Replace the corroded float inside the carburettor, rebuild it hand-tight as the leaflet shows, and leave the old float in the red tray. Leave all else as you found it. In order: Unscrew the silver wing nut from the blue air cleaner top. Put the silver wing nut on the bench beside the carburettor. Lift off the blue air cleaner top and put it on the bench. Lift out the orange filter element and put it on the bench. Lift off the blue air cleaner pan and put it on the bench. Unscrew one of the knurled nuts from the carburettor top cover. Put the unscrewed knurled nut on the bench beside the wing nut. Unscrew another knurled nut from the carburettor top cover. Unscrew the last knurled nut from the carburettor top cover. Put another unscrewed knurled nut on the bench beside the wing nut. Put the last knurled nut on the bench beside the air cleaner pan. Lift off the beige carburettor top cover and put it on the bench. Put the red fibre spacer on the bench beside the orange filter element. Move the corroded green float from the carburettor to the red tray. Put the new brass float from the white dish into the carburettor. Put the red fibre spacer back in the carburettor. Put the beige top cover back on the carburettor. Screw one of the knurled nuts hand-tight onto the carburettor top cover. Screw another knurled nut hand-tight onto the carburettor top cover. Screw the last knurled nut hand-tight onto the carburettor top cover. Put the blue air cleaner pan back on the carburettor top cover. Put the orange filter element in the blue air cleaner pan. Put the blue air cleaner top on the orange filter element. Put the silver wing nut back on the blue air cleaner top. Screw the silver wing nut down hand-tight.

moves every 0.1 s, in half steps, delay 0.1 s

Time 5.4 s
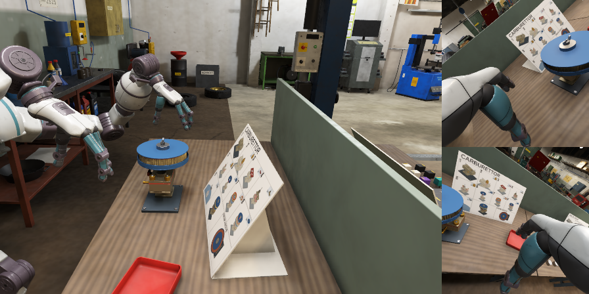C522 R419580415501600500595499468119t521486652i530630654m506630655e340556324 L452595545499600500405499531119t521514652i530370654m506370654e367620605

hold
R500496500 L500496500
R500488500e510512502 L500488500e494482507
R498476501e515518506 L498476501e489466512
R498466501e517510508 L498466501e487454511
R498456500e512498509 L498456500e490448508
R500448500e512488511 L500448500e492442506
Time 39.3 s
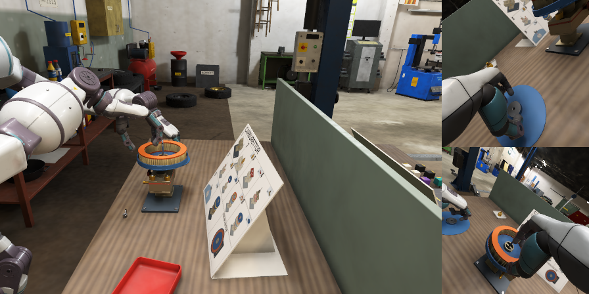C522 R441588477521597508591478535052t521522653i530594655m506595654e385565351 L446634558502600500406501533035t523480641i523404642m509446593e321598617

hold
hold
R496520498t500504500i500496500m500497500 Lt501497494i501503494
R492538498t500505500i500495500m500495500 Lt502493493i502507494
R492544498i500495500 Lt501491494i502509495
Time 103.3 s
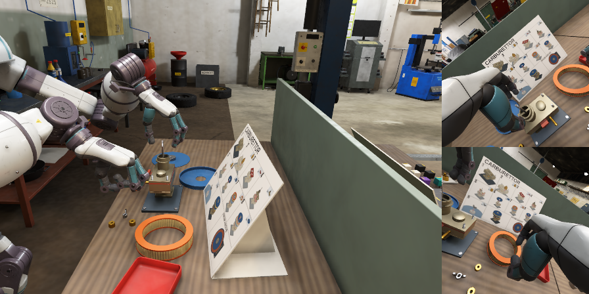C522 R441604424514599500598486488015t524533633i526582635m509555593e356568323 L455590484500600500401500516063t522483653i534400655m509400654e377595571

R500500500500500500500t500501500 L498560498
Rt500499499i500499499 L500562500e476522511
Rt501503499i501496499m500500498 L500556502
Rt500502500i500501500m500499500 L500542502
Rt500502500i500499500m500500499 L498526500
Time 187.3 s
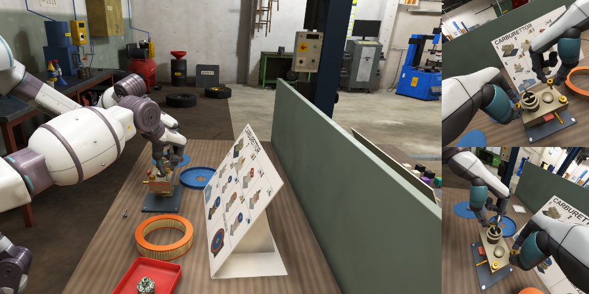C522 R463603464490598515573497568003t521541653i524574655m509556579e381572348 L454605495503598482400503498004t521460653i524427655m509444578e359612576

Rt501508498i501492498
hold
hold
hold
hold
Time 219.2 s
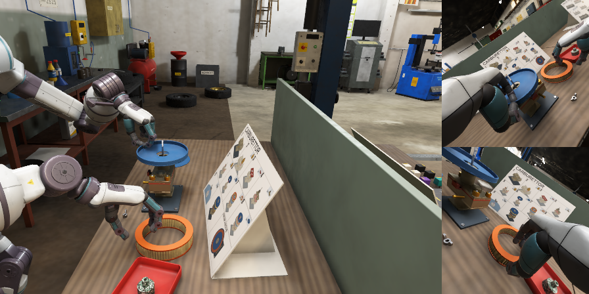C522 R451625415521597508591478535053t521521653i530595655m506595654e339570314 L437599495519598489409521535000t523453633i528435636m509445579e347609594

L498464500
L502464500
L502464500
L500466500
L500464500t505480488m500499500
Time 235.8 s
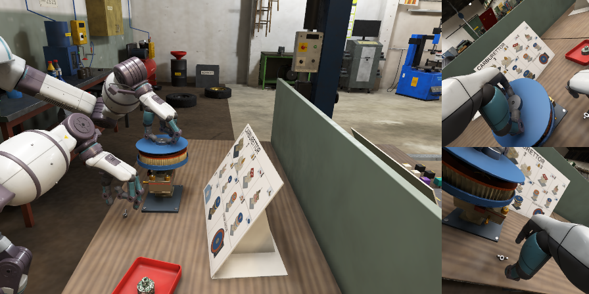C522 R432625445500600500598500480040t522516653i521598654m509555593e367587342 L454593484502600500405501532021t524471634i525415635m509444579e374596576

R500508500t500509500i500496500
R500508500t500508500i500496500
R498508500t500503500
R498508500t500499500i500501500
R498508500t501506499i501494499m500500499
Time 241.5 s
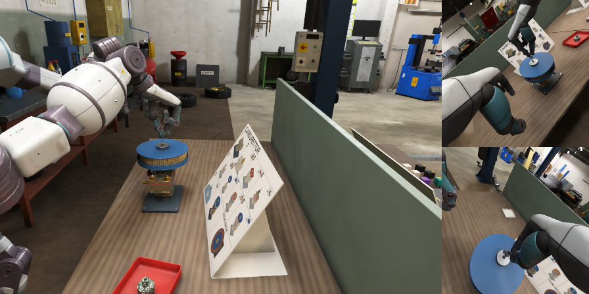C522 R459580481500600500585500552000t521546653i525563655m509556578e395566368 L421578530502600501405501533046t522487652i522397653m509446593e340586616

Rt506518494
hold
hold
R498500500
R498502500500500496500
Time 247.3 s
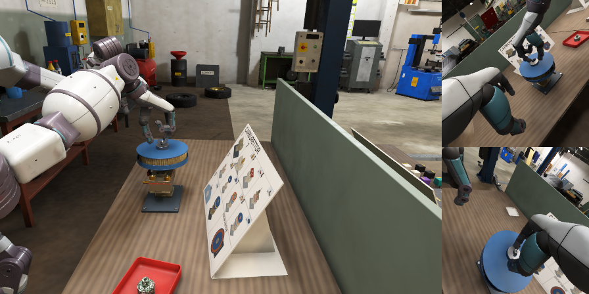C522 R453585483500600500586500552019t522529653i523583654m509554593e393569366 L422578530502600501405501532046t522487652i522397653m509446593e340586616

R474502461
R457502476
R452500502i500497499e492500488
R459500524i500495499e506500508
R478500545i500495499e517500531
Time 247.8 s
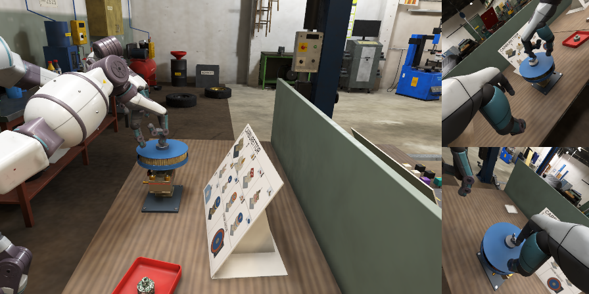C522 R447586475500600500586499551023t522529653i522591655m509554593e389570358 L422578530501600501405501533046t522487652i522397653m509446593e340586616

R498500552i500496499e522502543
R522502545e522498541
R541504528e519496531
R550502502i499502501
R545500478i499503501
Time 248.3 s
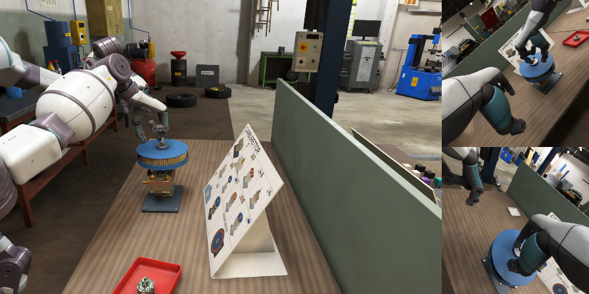C522 R448586485500600500586500552019t522529653i523583654m509554593e393569367 L421579530501600501405501532046t522487652i522397653m509446593e340586616

R526500459
R504500450i499503501
R482500455
R463502469
R454500492i500498499
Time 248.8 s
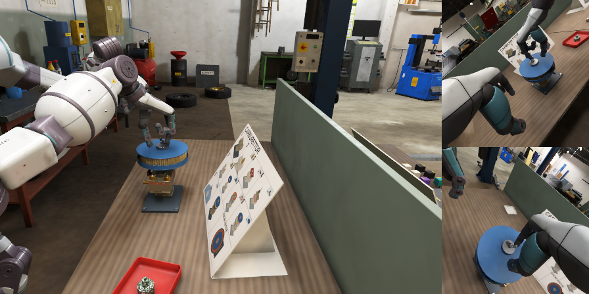C522 R453586477500600500586500552022t522529653i522589656m509554593e391569361 L421578530502600501405501533046t522487652i522397653m509446593e340586616

R453500514i500496499
R469500537
R486500549i500496499e521498537
R512502551i500498499e524494541
R533502539
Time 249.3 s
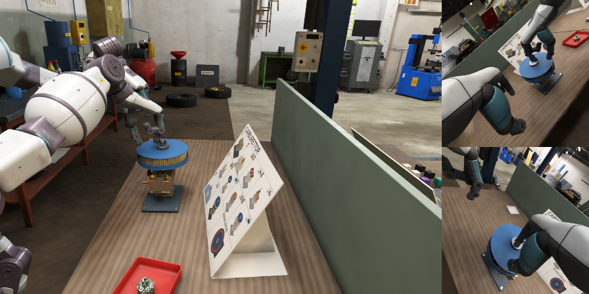C522 R445586480500600500586499551020t522529653i523585654m509554593e391570362 L421578530502600501405501533046t522487652i522397653m509446593e340586616

R547504514
R549500488i499503501
R535500465
R516500453i499504501
R492502452
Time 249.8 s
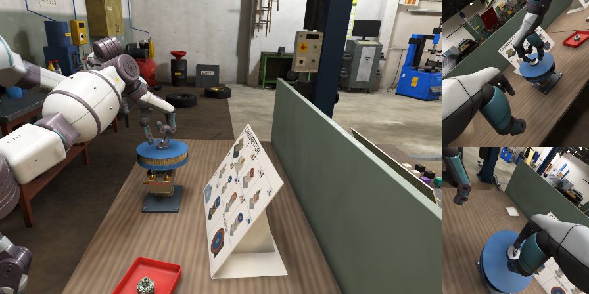C522 R454586483500600500586500552019t522529653i523584654m509554593e393569366 L422578530502600501405501532046t522487652i522397653m509446593e340586616

R472502461
R457500482
R452500504i500497500
R461500529e508500510
R476500545i500495499
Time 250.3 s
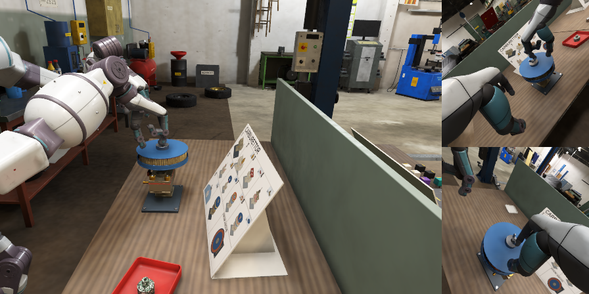C522 R447586476501600500586499551022t522529653i522591655m509554593e389570359 L422578530501600501405501533046t522487652i522397653m509446593e340586616

R500500550i500495499
R524502545
R543502524
R550502502i499502500
R541502472i499503501
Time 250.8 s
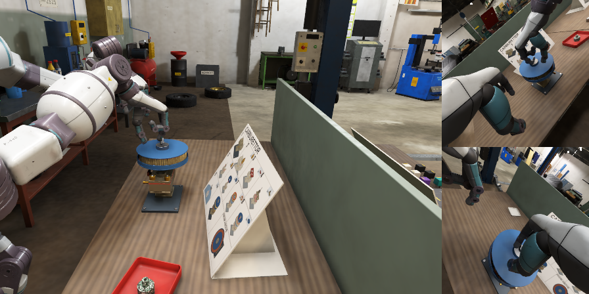C522 R448586485500600500586500552019t522529653i523583654m509554593e393570367 L421578530502600501405501532046t522487652i522397653m509446593e340586616

R524500455i499504501
R506500458i499504501
R493500474i499502500
hold
hold
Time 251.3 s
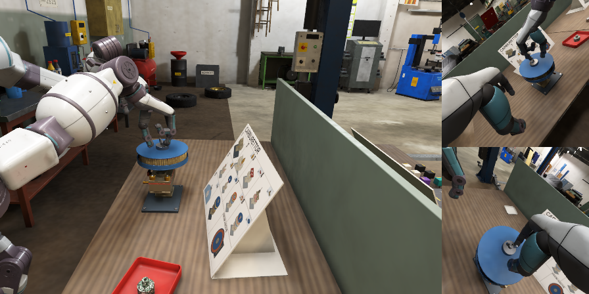C522 R453586478500600500586500552022t522529653i522589655m509554593e391570362 L421578530502600501405501533046t522487652i522397653m509446593e340586616

Ri500497499
Ri500497499
Ri500496499
hold
Ri500496499
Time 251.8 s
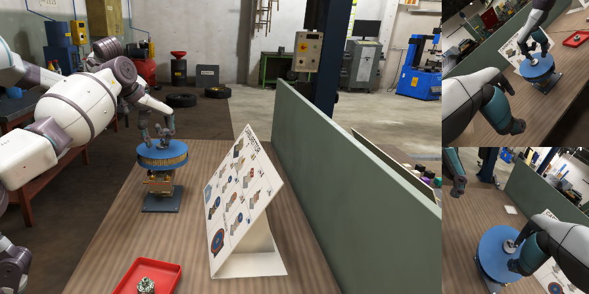C522 R453587478500600500586500552021t522529653i522589655m509554593e391570362 L422578530501600501405501532046t522487652i522397653m509446593e340586616

Ri500495499
hold
hold
R494498494i500495500
R488498490
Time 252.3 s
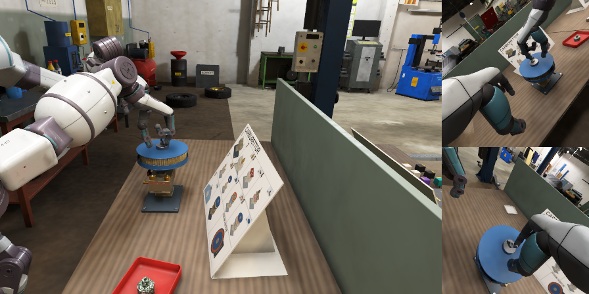C522 R453587478500600500586500551021t522529653i522588655m509554593e391570362 L422578530501600501405501532046t522487652i522397653m509446593e340586616

R490498490
Ri501494499
hold
Ri501493499
hold
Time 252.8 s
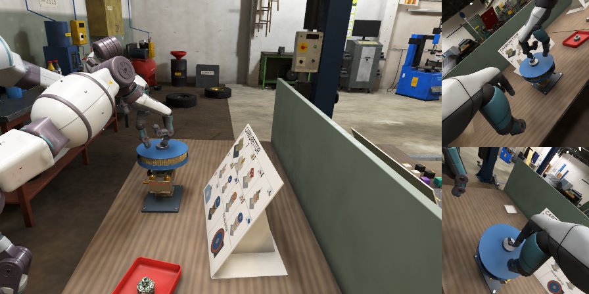C522 R452586476500600500586500551021t522529653i522588655m509554593e390570361 L422578530501600501405501532046t522487652i522397653m509446593e340586616

hold
R488500498i501493498
R482500495e496494490
R484500495
hold
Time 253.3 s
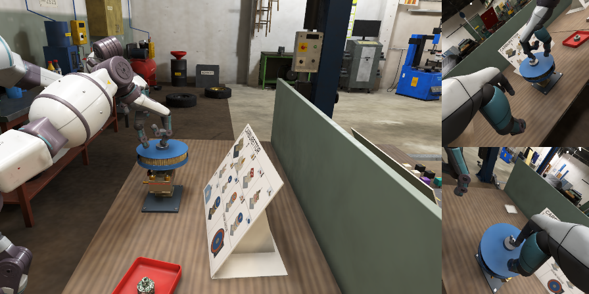C522 R451587476500600500586500551021t522529653i522588655m509554593e390569360 L422579530501600501405501533046t522487652i522397653m509446593e340586616

Ri501491499
hold
Ri501490499
Ri501490498
Ri501489498
hold
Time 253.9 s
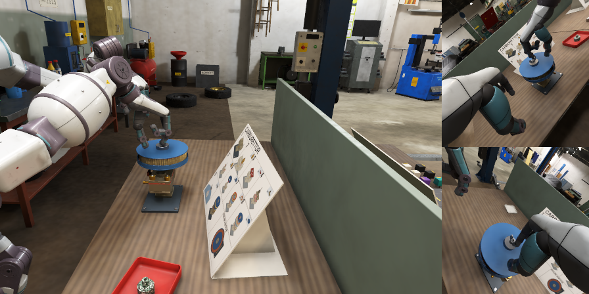C522 R450586476500600500586500551021t522529653i522588655m509554593e390569359 L422579530501600501405501532046t522487652i522397653m509446593e340586616

hold
R504498500t500496500i500495498
R514492501t500492501i500499499
R514466503t500489500i499506499
R506442502t500489500i499514500
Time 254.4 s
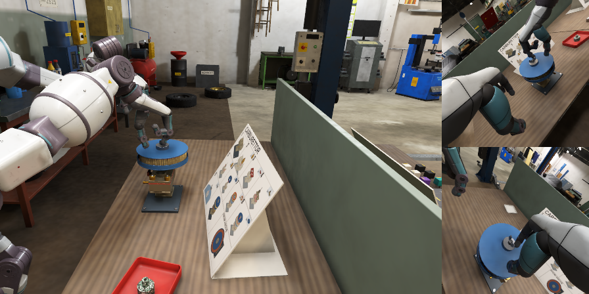C522 R452585476500600500586500551025t521524653i523586654m509554593e390569360 L421578530502600501405501533046t522487652i522397653m509446593e340586616

R489448480t500491500i499515501
R470472449i500510501
R453494416
R444502398i500502500e434494405
R440506392e422490397
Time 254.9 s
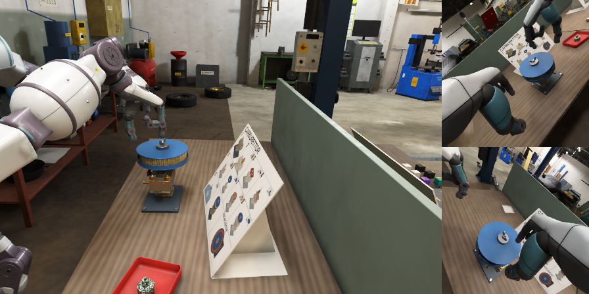C522 R446577465501600500586499551044t521513653i522602655m509554593e387565353 L422579530502600500405501533046t522487652i522397653m509446593e340587616

R440504394
R440502400
R442504400
R442502396
R442502398
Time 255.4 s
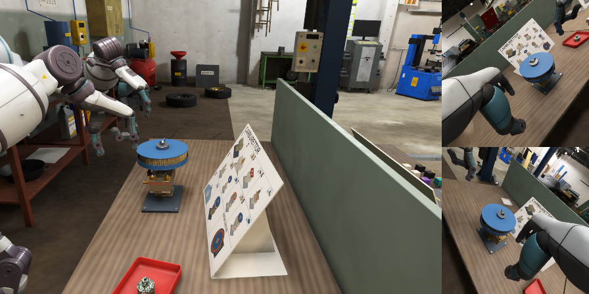C522 R431578439501600500586499552045t521513653i522603655m509554593e365562328 L422578530502600500405501533046t522487652i522397653m509446593e340586616

R455502424
R474502455
R491502484
R500502496
hold
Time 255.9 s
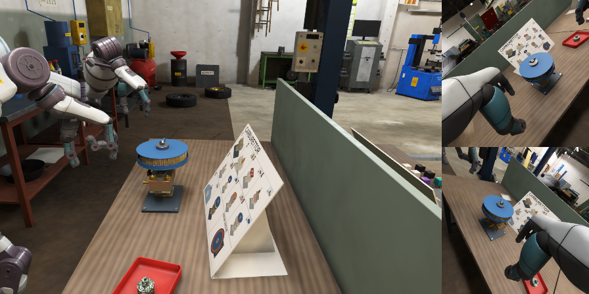C522 R423578425501600500586499552045t521513653i522603655m509554593e347557314 L421578530502600501405501532046t522487652i522397653m509446593e340586616

hold
hold
hold
hold
hold
hold
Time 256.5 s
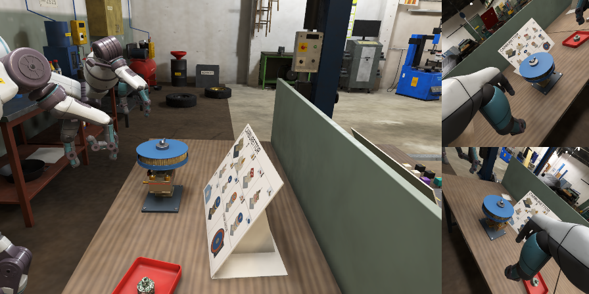C522 R423578425500600500586500552045t521513653i522603655m509554593e347557314 L421578530502600501405501533046t522487652i522397653m509446593e340586616

hold
hold
hold
hold
hold
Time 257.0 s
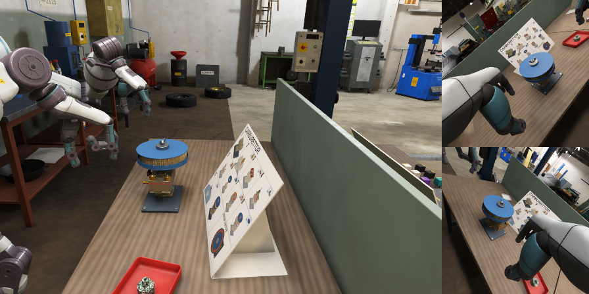C522 R423578425500600500586500552045t521513653i522603655m509554593e347557314 L421578530502600501405501533046t522487652i522397653m509446593e340586616

hold
hold
hold
hold
hold
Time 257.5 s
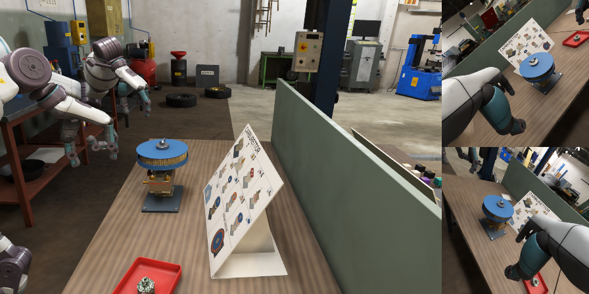C522 R423578425500600500586500552045t521513653i522603655m509554593e347557314 L421578530502600501405501532046t522487652i522397653m509446593e340586616

done
